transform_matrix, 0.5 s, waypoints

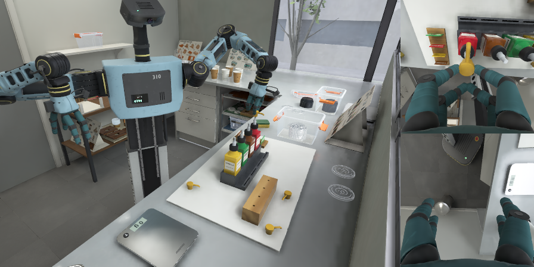R 279 -300 303, 0 0 -100, 83 56 0, 112, tips 19 -66 131, 19 66 131, -19 66 131, -19 -66 131. L 220 454 252, -16 -12 -98, 61 -79 0, 20, tips 19 17 129, 19 -19 131, -19 -4 127, -19 5 127. Base. Camera 1114 -191 667, -82 35 -45, 39 92 0
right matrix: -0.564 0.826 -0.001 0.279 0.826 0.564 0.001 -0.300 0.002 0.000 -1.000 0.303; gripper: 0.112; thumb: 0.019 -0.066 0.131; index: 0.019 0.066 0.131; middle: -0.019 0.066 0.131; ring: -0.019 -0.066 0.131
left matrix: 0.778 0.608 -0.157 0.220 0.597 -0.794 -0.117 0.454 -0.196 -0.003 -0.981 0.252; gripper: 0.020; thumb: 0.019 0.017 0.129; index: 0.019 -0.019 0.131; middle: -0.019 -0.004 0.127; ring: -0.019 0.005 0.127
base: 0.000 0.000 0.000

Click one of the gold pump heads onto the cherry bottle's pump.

right matrix: -0.564 0.826 -0.002 0.280 0.826 0.564 0.001 -0.300 0.002 -0.001 -1.000 0.303
left matrix: 0.774 0.613 -0.163 0.221 0.600 -0.790 -0.124 0.454 -0.205 -0.002 -0.979 0.238; gripper: 0.005; thumb: 0.019 -0.011 0.115; index: 0.019 0.023 0.102; middle: -0.019 0.025 0.103; ring: -0.019 -0.025 0.103
